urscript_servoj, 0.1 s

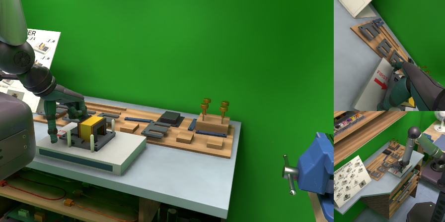R joints -31 46 -5 126 49 -30 -27, 441 102 49, -1 -23 -97, 100 1 -1, 96, tips 15 -9 124, 23 120 117, 4 112 125, -10 40 66, -21 39 59. Torso joints 822. Base. Camera -103 -341 361, 89 29 -34, 33 -94 6
servoj([-0.5447, 0.7990, -0.0917, 2.2056, 0.8565, -0.5252, -0.4717])
rq_move(0)
set_thumb([0.015, -0.009, 0.124])
set_index([0.023, 0.120, 0.117])
set_middle([0.004, 0.112, 0.125])
set_ring([-0.010, 0.040, 0.066])
set_little([-0.021, 0.039, 0.059])
set_torso([0.822])
set_base([0.000, 0.000, 0.0000])

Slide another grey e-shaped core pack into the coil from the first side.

servoj([-0.5348, 0.7828, -0.0733, 2.2156, 0.7406, -0.5195, -0.4999])
set_index([0.023, 0.121, 0.118])
set_little([-0.021, 0.039, 0.060])
set_base([0.000, 0.000, -0.0001])
